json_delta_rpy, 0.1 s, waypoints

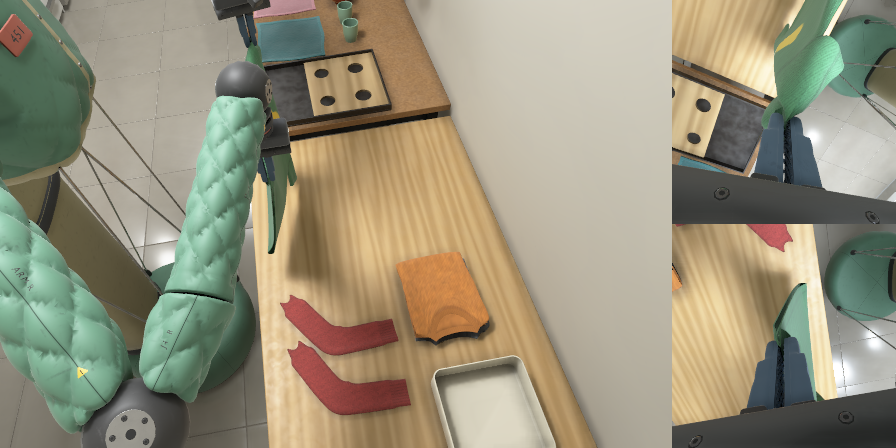R 519 -198 393, -1 0 -100, -100 0 1, 3. L 518 121 480, -1 0 -100, -98 -21 1, 4. Base. Camera 607 -798 1073, 3 56 -83, 99 -15 -6

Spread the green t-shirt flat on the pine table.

{"right": {"position": {"x": 50.9, "y": 2.2, "z": -30.0}, "rotation": {"roll": -0.1, "pitch": -0.7, "yaw": -0.3}}, "left": {"position": {"x": 50.9, "y": 2.2, "z": -20.0}, "rotation": {"roll": -0.1, "pitch": 0.0, "yaw": 0.5}}, "base": {"forward": 0.0, "left": 0.1, "turn_left": 0.0}}
